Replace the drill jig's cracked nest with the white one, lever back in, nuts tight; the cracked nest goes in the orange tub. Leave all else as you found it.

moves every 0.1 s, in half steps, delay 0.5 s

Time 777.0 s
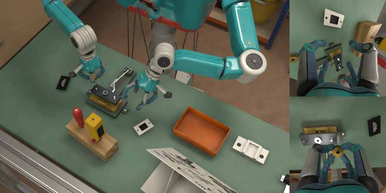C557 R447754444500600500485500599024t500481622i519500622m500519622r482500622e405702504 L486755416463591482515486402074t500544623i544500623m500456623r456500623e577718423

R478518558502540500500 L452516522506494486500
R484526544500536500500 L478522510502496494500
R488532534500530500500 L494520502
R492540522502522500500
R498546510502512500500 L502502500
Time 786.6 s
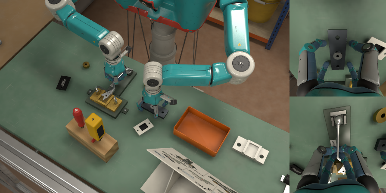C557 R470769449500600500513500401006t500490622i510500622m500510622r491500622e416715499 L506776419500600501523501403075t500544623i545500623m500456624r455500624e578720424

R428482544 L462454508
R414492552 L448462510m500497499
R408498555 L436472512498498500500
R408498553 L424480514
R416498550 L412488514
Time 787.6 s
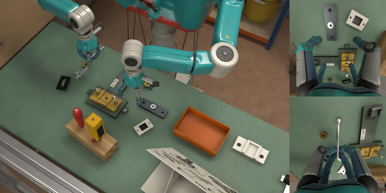C557 R440754466500600499513499401006t500490622i510500622m500510622r491500622e391709520 L484754423500600500524500403098t500556623i556500623m500444623r444500624e556709424

L466532506
R500496502 L490544504
L500544502
L502536500
L500524502
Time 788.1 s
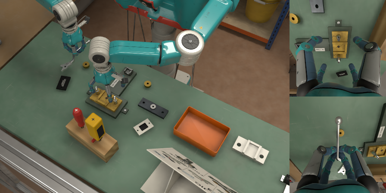C557 R429754473500600500514500401006t500490622i510500622m500510622r491500622e385707531 L460757426501600500524500403098t500556623i556500623m500444623r444500624e532706435

L500514502
hold
hold
hold
hold
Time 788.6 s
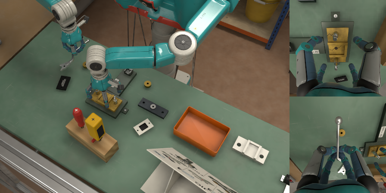C557 R428754473500600500513500401006t500490622i510500622m500510622r491500622e384707531 L459768427500600500524500403098t500556623i556500623m500444623r444500624e530711438

hold
L502500502
L502504502
L502510502
L500516502500498500500
L500522502
L500524502t500493500i497500500m500505500r503500500
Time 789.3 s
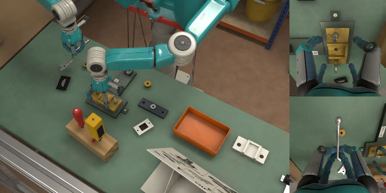C557 R428754473500600500513500401006t500490622i510500622m500510622r491500622e384707531 L459769427500600500524500403098t500556623i556500623m500444623r444500624e530712438

L502518500t500486500i489500500m500513500r511500500
L502510500
L500504502t500497500i489500499m500510500r511500499
Lt500503500i496500500m500506500r503500500
Lt500495500i486500499m500516499r513500499
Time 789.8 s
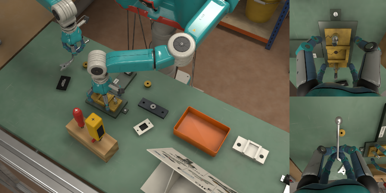C557 R429754473500600500513500401006t500490622i510500622m500510622r491500622e384707531 L459774427500600500525500403096t500554623i556500623m500445623r445500624e530715439

Lt500486499i476500497m500525496r523500497
Lt500484498i475500496m500526495r525500496
hold
Li477501496
Li477501496r525501496
Li477501496r525501496
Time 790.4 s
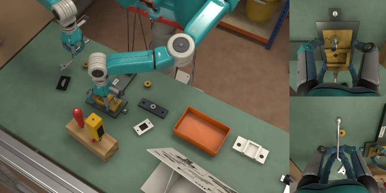C557 R429754473500600500513500401006t500490622i510500622m500510622r491500622e384707531 L459776427500600500525500403080t500547623i547500623m500454623r453500623e530715439

hold
Li477501496r524501496
Li477501496r524501496
L500498502i477501496r524501496
L500492502i477502496r524502496
L500486502i477502496r524502496
L502472502i477502496m499525495r524502496
L502458502i477502496m499525495r524502496
L502450502i477502496m499525495r524502496
L502446502i477502496m499525495r524502496
L502444500i477502496m499525495r524502496
L502446500i477503496m499525495r524503496
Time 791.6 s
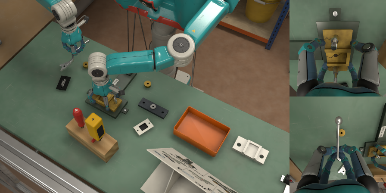C557 R428754473500600500513500401006t500490622i510500622m500510622r491500622e384707531 L459774427500600500525500403079t500546623i547500623m500454623r453500623e530714438

L514452496i477503496m499525495r524503496
L532462490i477503496m499525495r524503496
L558476480i477503496m499525495r524503496
L580488470i477503496m499525495r524503496
L594494467i477503496m499525495r524503496
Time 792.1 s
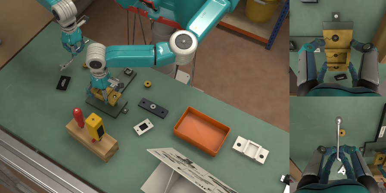C557 R429754473500600500513500401006t500490622i510500622m500510622r491500622e384707531 L459761426500600500525500403079t500546623i547500623m500454623r453500623e531707436

L598496467500502500500i477503496m499525495r524503496
L598496465i477504496m499525495r524504496e594516475
L598496465i477504496m499525495r524504496e592510481
L600498465i477504496m499525495r524504496
L600498465502502500500i477504496m498525495r524504496
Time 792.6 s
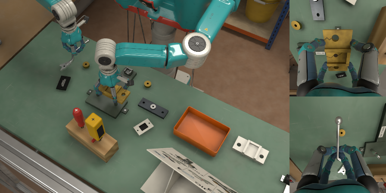C557 R428754473500600500513500401006t500490622i510500622m500510622r491500622e384707531 L473754421500600500525500403079t500546623i547500623m500454623r453500623e548706427

L600496465i477504496m498525495r524504496
L598496465500502498500i477504496m498525495r524504496
L596498465i477504496m498525495r524504496
L598498465i477504496m498525495r524504495
L598496465i477504496m498525495r525504495
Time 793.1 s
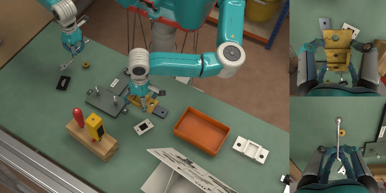C557 R428754473500600500513500401006t500490622i510500622m500510622r491500622e384707531 L500754410500600500524500403079t500546623i547500623m500454623r453500623e574708421

L598496465500502500500i477505496m498525495r525505495
L596498467i477505496m498525495r524505496
L592500469i477505496m498524495r524505496
L578510472500502500500i477505496m498524495r524505496
L560518478i477505496m498524495r525505495
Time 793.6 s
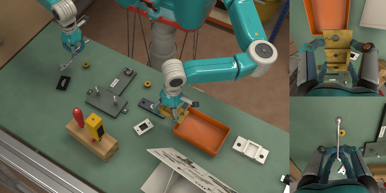C557 R428754473500600500513500401006t500490622i510500622m500510622r491500622e384707531 L528755400500600500522500403079t500546623i547500623m500454623r453500623e598705424

L536530488i477505496m498524495r525505495
L518538494i477505496m498524495r525505495
L506532500i477505496m498524495r525505495
L502522502i478505496m498524495r525505495
L500508502500500500500i478505496m498524495r525505495
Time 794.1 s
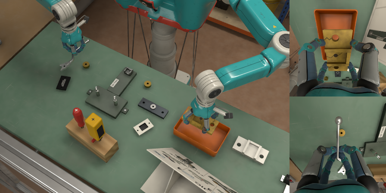C557 R429754473500600500513500401006t500490622i510500622m500510622r491500622e384707531 L552756391500600500521500402079t500546623i547500623m500454623r453500623e613703430

L500500502i478505496m498524495r525505495
Lt500485497i478505496m498524495r525505495
Li478505496m498524495r525505495
Lt500485498i478505497m498524496r525505496
Li478505496m498523495r525505495
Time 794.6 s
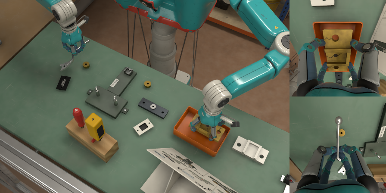C557 R429754473500600500513500401006t500490622i510500622m500510622r491500622e384707531 L555765389500600500520500402079t500546623i547500623m500454623r453500623e614706430

Li478506496m498523495r525505495
Li478506496m498523496r525506495
Li478506496m498523496r525506495
L502498500i478506496m498523496r525506495
L502502500i478506496m498523496r525506495
L502508502500502500500i478506496m498523496r525506495
L502514502t500484498i478506496m498523496r525506495
L502524502i478506496m498523496r525506495
L502536502i478506496m498523496r525506495
Rt500513492m499478485r522500484 L500540502i478506496m498523496r525506495
L500540502i478506496m498523496r525506495
